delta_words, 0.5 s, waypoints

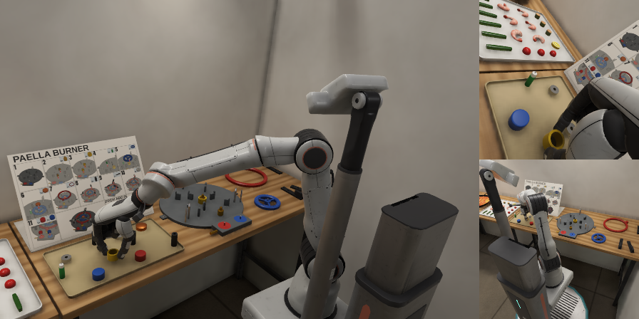R -297 718 896, -1 100 0, -98 -1 18, 14, tips 21 41 176, 22 89 178, 9 64 89, -14 61 79, -31 60 72. Base. Camera 760, 5 39 92, 99 -12 0

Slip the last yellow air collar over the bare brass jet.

R right 33 up 70 away 34 close 14t502522493i503477493m500500500r500501500l501500500 B500500500
